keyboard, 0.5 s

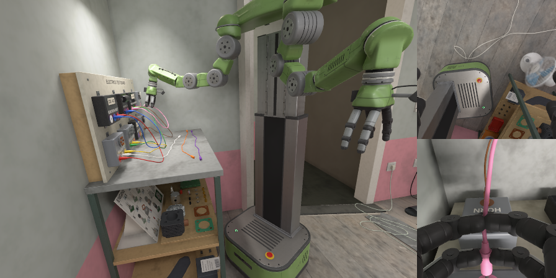R -432 132 1350, -27 96 -3, 14 1 -99, 0, tips 18 -7 130, 18 5 130, -18 9 129, -18 -11 129. L 421 179 492, 0 100 0, -86 0 -51, 126, tips 18 74 147, 18 -74 147, -18 -74 147, -18 74 147. Base. Camera 1199, -2 28 96, 100 7 0

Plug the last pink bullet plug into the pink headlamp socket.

R> a12 r2 s2
